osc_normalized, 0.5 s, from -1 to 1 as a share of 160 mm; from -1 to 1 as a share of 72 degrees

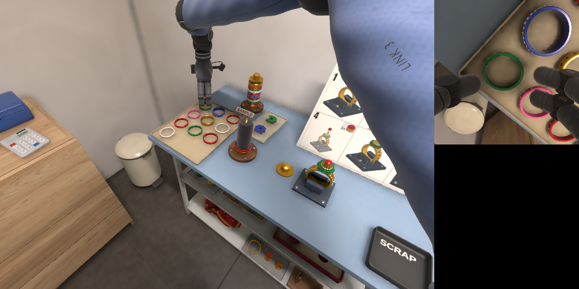R 854 288 50, -1 0 -100, -94 -33 1, 57, tips 0 -41 165, 15 39 167, -15 39 167. Camera 135 23 531, 68 20 -71, 28 -96 0

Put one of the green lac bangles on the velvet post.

[0.037, -0.006, -0.145, 0.000, 0.000, 0.000, 0.25, 0.000, 0.000, 0.000, 0.000, 0.000, 0.000, 0.000, 0.000, 0.000]
